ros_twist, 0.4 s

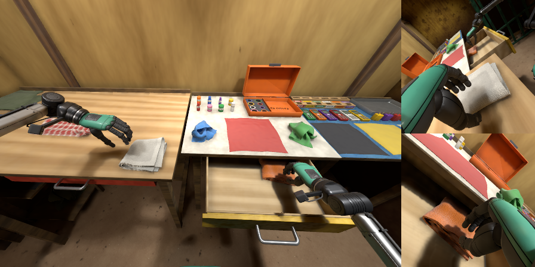R 470 -370 748, 35 -1 -94, 94 1 35, 15, tips 15 32 124, 21 62 126, 4 62 126, -12 62 121, -28 64 109. L 526 314 894, -1 -32 -95, 3 95 -32, 54, tips 15 -12 125, 21 -81 125, 4 -81 125, -13 -82 122, -28 -84 109. Base. Head 0 32. Camera 164 0 1261, 75 0 -66, 0 -100 0

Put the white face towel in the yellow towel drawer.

right_twist: {linear: {x: -0.033, y: -0.011, z: 0.043}, angular: {x: 0.00, y: 0.00, z: 0.00}}
right_gripper: {position: 0.015}
right_thumb: {thumb_x: 0.000, thumb_y: 0.000, thumb_z: 0.000}
right_index: {index_x: 0.000, index_y: 0.000, index_z: 0.000}
right_middle: {middle_x: 0.000, middle_y: 0.000, middle_z: 0.000}
right_ring: {ring_x: 0.000, ring_y: 0.000, ring_z: 0.000}
right_little: {little_x: 0.000, little_y: 0.000, little_z: 0.000}
left_twist: {linear: {x: 0.000, y: 0.000, z: 0.000}, angular: {x: 0.00, y: 0.00, z: 0.00}}
left_gripper: {position: 0.055}
left_thumb: {thumb_x: 0.000, thumb_y: 0.000, thumb_z: 0.000}
left_index: {index_x: 0.000, index_y: 0.000, index_z: 0.000}
left_middle: {middle_x: 0.000, middle_y: 0.000, middle_z: 0.000}
left_ring: {ring_x: 0.000, ring_y: 0.000, ring_z: 0.000}
left_little: {little_x: 0.000, little_y: 0.000, little_z: 0.000}
cmd_vel: {linear: {x: 0.000, y: 0.000}, angular: {z: 0.000}}
head: {pan: 0.00, tilt: 0.00}
